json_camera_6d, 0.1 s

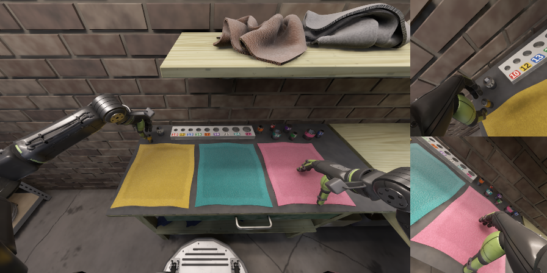R 354 161 462, 0 71 71, 0 -71 71, 96, tips 15 -12 123, 21 106 124, 4 106 125, -13 107 122, -28 104 102. L -258 -16 603, -1 70 71, -1 71 -70, 30, tips 15 -25 124, 23 -70 125, 6 -70 125, -10 -40 65, -21 -39 59. Base. Head 0 45. Camera 1277, 0 -71 -71
{"right": {"position": [0.354, 0.161, 0.462], "rotation": [-1.000, 0.000, -0.004, -0.003, -0.706, 0.709], "gripper": 0.096, "thumb": [0.015, -0.012, 0.123], "index": [0.021, 0.106, 0.124], "middle": [0.004, 0.106, 0.125], "ring": [-0.013, 0.107, 0.122], "little": [-0.028, 0.104, 0.102]}, "left": {"position": [-0.258, -0.016, 0.603], "rotation": [1.000, 0.015, 0.001, -0.010, 0.710, -0.704], "gripper": 0.030, "thumb": [0.015, -0.025, 0.124], "index": [0.023, -0.070, 0.125], "middle": [0.006, -0.070, 0.125], "ring": [-0.010, -0.040, 0.065], "little": [-0.021, -0.039, 0.059]}, "base": [0.000, 0.000, 0.000], "head": [-0.001, 0.786]}

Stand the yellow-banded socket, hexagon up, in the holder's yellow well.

{"right": {"position": [0.354, 0.161, 0.462], "rotation": [-1.000, 0.000, -0.003, -0.003, -0.706, 0.708], "gripper": 0.096, "thumb": [0.015, -0.012, 0.123], "index": [0.021, 0.106, 0.124], "middle": [0.004, 0.106, 0.125], "ring": [-0.013, 0.107, 0.122], "little": [-0.028, 0.104, 0.102]}, "left": {"position": [-0.258, -0.007, 0.612], "rotation": [1.000, 0.015, 0.001, -0.010, 0.712, -0.703], "gripper": 0.036, "thumb": [0.015, -0.021, 0.124], "index": [0.023, -0.072, 0.126], "middle": [0.006, -0.072, 0.125], "ring": [-0.010, -0.040, 0.065], "little": [-0.021, -0.039, 0.060]}, "base": [0.000, 0.000, 0.000], "head": [-0.003, 0.785]}
